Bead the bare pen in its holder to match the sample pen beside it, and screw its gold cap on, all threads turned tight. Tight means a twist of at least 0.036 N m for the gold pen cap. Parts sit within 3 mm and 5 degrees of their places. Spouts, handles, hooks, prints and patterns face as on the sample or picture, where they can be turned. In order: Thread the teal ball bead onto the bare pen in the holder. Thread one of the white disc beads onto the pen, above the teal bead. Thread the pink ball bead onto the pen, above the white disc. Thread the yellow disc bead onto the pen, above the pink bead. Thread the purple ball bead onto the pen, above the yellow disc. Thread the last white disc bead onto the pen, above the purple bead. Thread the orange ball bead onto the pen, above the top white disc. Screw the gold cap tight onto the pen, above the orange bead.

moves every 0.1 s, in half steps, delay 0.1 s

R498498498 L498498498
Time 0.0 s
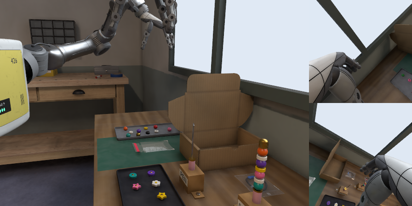C513 R493486376500600500600500502104t509490633i525612635m507613635r489613631e444464297 L503494499500600500400500498103t509510633i525388635m506387635r489387631e425489555

Ri499500500m500498500
Ri497500500m499479498r500489501
Ri494500500m498453484r499455493
Ri493500499m500442458r499437468
Rm501460454r500448443
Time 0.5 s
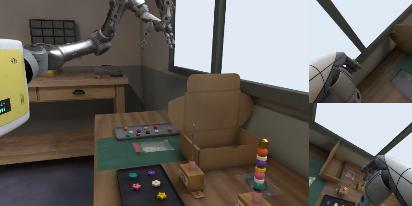C513 R493485376500600500600500502081t509490633i519612635m505563616r488566622e445464297 L503494499500600500400500498103t509510633i525388635m506387635r489387631e425489555

Rm502484468r500477450
Rr501495478
Rm500499493r501500493
hold
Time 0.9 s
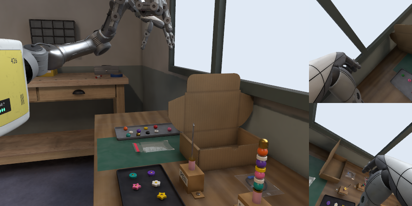C513 R493485376500600500600500502074t509490633i517612634m507547584r489543574e445464297 L503494499500600500400500498103t509510633i525388635m506387635r489387631e425489555

hold
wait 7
R493508510500498500500t501504501i500492502 L493498514
R490520523502496500500t501508501i499489502 L488498531
R487538543502492500500t502510500i500487501 L480498555
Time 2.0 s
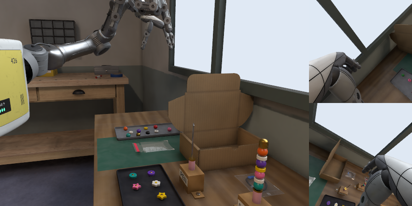C513 R493487377500600500600500503069t509492634i517608635m506547581r489543572e446464298 L503494501500600500400500498103t509510633i525388635m506387635r489387631e423489556

R484550559502486500500t502510500i500489499 L473498570
R481562569502482500500t502510500i500490496 L470498584
R479566573504478502500t502510496i500490493 L470498586
R478568575506476502500t503510493i500491491 L470498584
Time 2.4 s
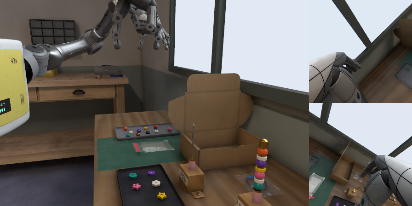C513 R490498390499600501599500513047t511506634i516591633m506547581r489543572e453469303 L498494516500600500400500498103t509510633i525388635m506387635r489387631e408487562

R481566573506474502500t502510490i500491492 L472498574
R481568573506472500500t502509492i500491495 L480498557
R481568573506470500500t502510495i501490498 L485496535
R479568573506470502500t501508498i500497500 L493498518
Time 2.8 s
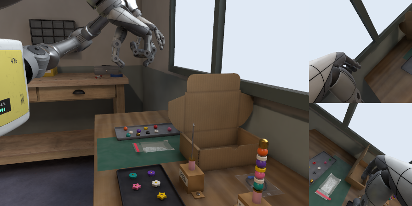C513 R486512406498600504595501532027t514519623i517579624m506547581r489543572e461476310 L493494530500600499400500498103t509510633i525388635m506387635r489387631e396484564

R481568573506472502500i500497500
R481570573508472503500t500504500i500498500
R481572571508472503500t499494502i501496499r500500499
R481574567506474500500t500505498i502489496m500500497r500501497
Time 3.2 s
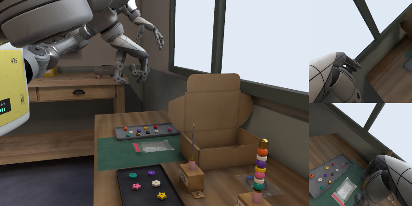C513 R482526422494600507586501551019t516526622i517575624m506547580r489543572e468486319 L493494532500600500400500498103t509510633i525388635m506387635r489387631e395484564

R481576565504478500500t501503499i500499500m501500500r500501500
R484580559504480500500t501508498i500497500m501500500r501500500
R486584553504484500500t500500501i499505502m500500502r500500501
R489590545504490500500
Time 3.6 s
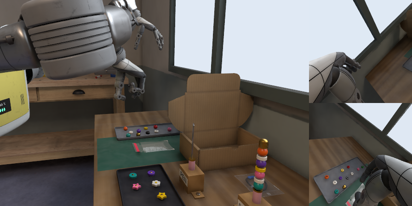C513 R479543435492599508577501564013t516529621i518570623m507547580r489544571e474498329 L493494532500600500400500498103t509510633i525388635m506387635r489387631e395484564

R489594537
R492592525
R495582516
R496562506
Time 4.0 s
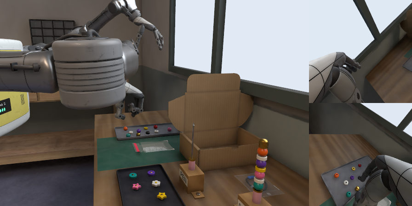C513 R477562443492599509575501566016t516528622i518573624m507547580r489544571e476510335 L493494532500600500400500498103t509510633i525388635m506387635r489387631e395484564

R496540500
R498520498
hold
hold
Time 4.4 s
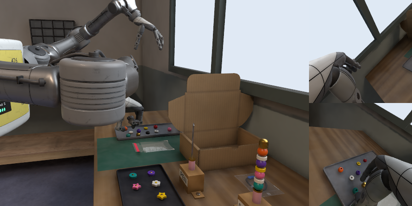C513 R477570443492599509575500566016t516528622i518574624m507547580r489544571e476513335 L493494532500600500400500498103t509510633i525388635m506387635r489387631e395484564

hold
hold
L496496496
R498496496 L494496496
L494496496
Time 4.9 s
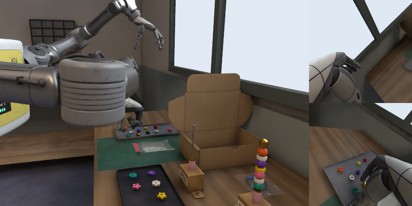C513 R477570443492599509575500566016t516528622i518574624m507547580r489544571e476513335 L493494531500600500400500498103t509510633i525388635m506387635r489387631e395484564

R496496496
hold
hold
R498514500t500502500i500498500
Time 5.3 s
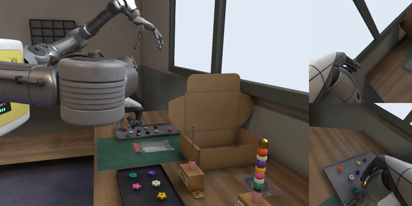C513 R477569443492599509575500566016t516528622i518574624m507547580r489544571e475513335 L492494531500600500400500498103t509510633i525388635m506387635r489387631e395484564

R496526502t501506500i501495500
R496530502
R496522500t501506500i500495500
R496512500t501506500i500495500
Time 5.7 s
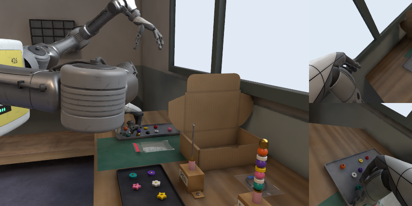C513 R476575443492599509575500566008t517533623i518569624m507547580r489544571e475517336 L492494531500600500400500498103t509510633i525388635m506387635r489387631e395484564

Rt501506500i500495500
Rt501505500i501495500
Rt501506500i501495500
Rt500503499i500497499m500501499
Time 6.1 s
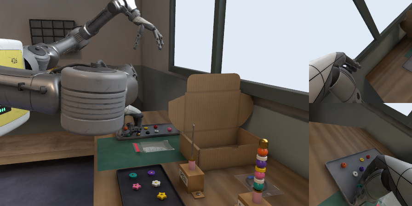C513 R476575444492599509575500566001t518539623i519565625m507546580r489544571e475517336 L492494531500600500400500498103t509510633i525388635m506387635r489387631e395484564

Rt501506497i501495497m500500498r500500498
Rt501508496i501492495m500500496r500500497
Rt501508496i501493496r500500497
Rt501509497i501492497m500500497r500500497
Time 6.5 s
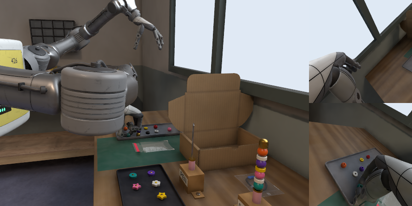C513 R476575443492599509575500566001t518539623i519564623m507547577r489544568e475517336 L492494531500600500400500498103t509510633i525388635m506387635r489387631e395484564

R498496498t501509497m500500497r500500497
R498482498t501509497m500500497r500500497
R498464498t501509497m500500497r500501497
R500436494t501509496m500500497r500501497
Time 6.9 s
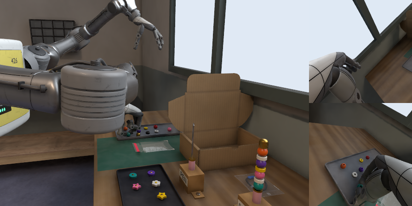C513 R476572443492599509575500566001t518539623i519564624m507547573r489544565e476515336 L492494531500600500400500498103t509510633i525388635m506387635r489387631e395484564

R501414484
R507400464500506500500t501509496m500500497r500501497
R510400445500512500500
R516414423500518500500
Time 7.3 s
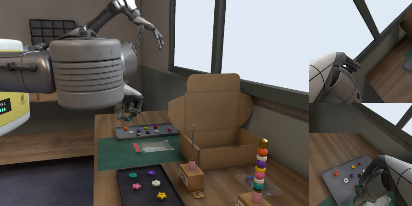C513 R478553437493599510578500563001t518539623i519564624m507547570r489546561e474502329 L492494531500600500400500498103t509510633i525388635m506387635r489387631e395484564

R519432405500524500500t501509497m500501498r500501499
R526448394500528500500
R532458390500532502500
R542466391498534502500
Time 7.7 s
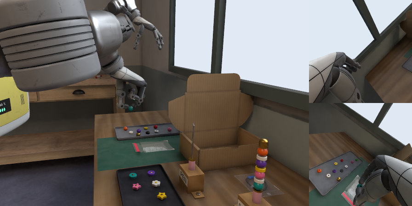C513 R483542417495599512588499547001t518539623i519564624m507548568r489546560e466494312 L492494531500600500400500498103t509510633i525388635m506387635r489387631e395484564

R550468393498534500500
R560468398498536500500
R567470403498536500500
R573470407500532500500
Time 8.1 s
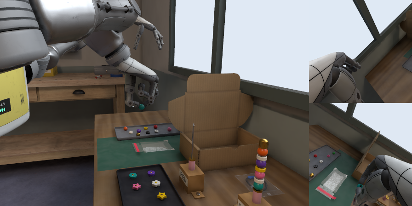C513 R495535397497599512597500524001t518539623i519564624m507548568r489546560e457490298 L492494531500600500400500498103t509510633i525388635m506387635r489387631e395484564

R577472411500530500500
R581472414500526500500
R580474416498522500500
R576480423498514498500
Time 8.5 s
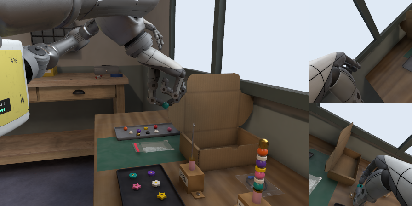C513 R512530379499599513600501505001t518539623i519564624m507548568r489546560e451489292 L492494531500600500400500498103t509510633i525388635m506387635r489387631e395484564

R565488433
R546498451500502498500
R528506468
R511506487
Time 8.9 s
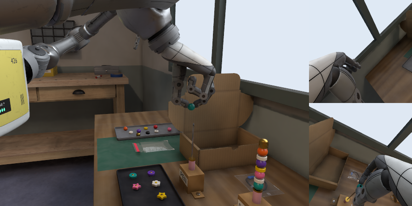C513 R522529368499599513600500502001t518539623i519564624m507548568r489546560e449491289 L492494531500600500400500498103t509510633i525388635m506387635r489387631e395484564

hold
R498500500
hold
hold
hold
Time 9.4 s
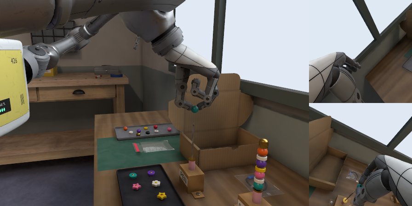C513 R523530368500599512600500502001t518539623i519564624m507548568r489546560e449491289 L492494531500600500400500498103t509510633i525388635m506387635r489387631e395484564

hold
hold
R496498500
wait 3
R498508500
R498518500504500500500
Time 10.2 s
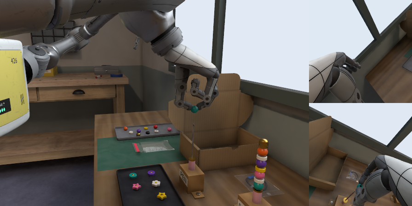C513 R523530368500599512600500502001t518539623i519564624m507548568r489546560e449491289 L492494531500600500400500498103t509510633i525388635m506387635r489387631e395484564

R498524502
R498522500506500500500
R498520500
R498516500
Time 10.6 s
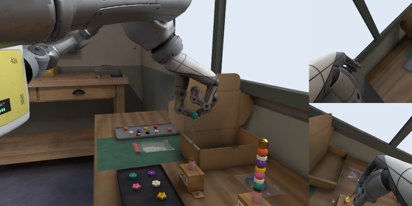C513 R523535369499599515600500502001t518539623i519564624m507548568r489546560e448494288 L492494531500600500400500498103t509510633i525388635m506387635r489387631e395484564

R496514500
R496512500
R498512498
R498512498
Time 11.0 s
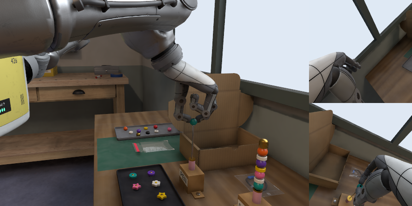C513 R523538369499599516600500502001t518539623i519564624m507548568r489546560e449495288 L492494531500600500400500498103t509510633i525388635m506387635r489387631e395484564

R498514498
R498514498
R498520498498500500500
R498526500496500500500
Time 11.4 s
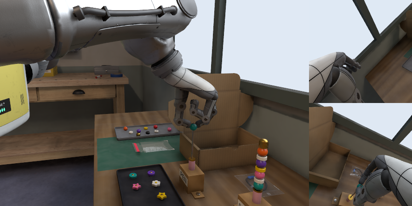C513 R523541369499599516600500502001t518539623i519564624m507548568r489546560e449497287 L492494531500600500400500498103t509510633i525388635m506387635r489387631e395484564

R498536500496500500500
R498542498496500500500
R498546498
R498542500498500498500
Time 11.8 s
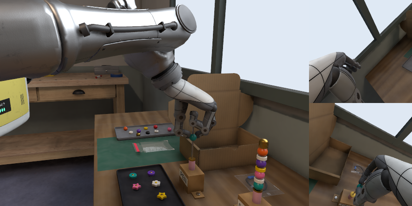C513 R523549368499599513600500502001t518539623i519564624m507548568r489546560e450500288 L492494531500600500400500498103t509510633i525388635m506387635r489387631e395484564

R496538500e504514502
R496530498e504506504
R498516498e504506502 Le506500498
hold
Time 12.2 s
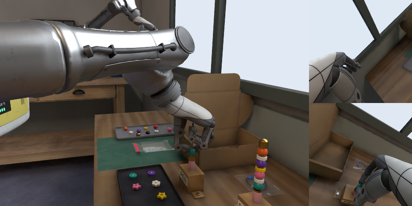C513 R523557369500599512600500502001t518539623i519564624m507548568r489546560e450502288 L492494531500600500400500498103t509510633i525388635m506387635r489387631e395484564

hold
hold
R498502500t501507497i501494498m500501500
R498504500t500502499i500498499m500501500
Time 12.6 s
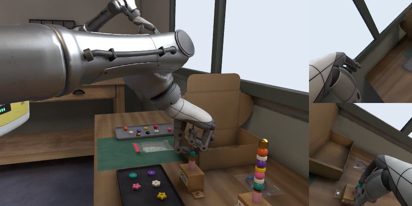C513 R523557369500599512600500502001t518539623i519564624m507548568r489546560e450502288 L492494531500600500400500498103t509510633i525388635m506387635r489387631e394483564

R498504498t500499500i500501500m500499500
R498502498m500499500
R498500498t500499500i500501500
R498496500t500499500i500501500
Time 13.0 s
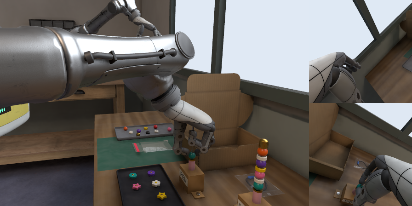C513 R523558369500599512600500502003t517538623i518565624m507548568r489546560e450503288 L492494531500600500400500498103t509510633i525388635m506387635r489387631e394483564

R498492498t500497500i500503500
R498490498t499493500i499506500m500500504r500499503
R498480498t499491499i499509499m500499506r500499506
R498464500i499506499m500499509r500499506
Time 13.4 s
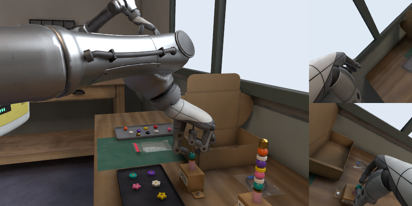C513 R523557368500599512600500502010t517533623i518570624m507547570r489546562e450502288 L492494531500600500400500498103t509510633i525388635m506387635r489387631e394483564

R498440500i500502500m500500507r500499506
R498422500m500501505r500499505
R498412498m500501503r500499504
R496416500m500500502
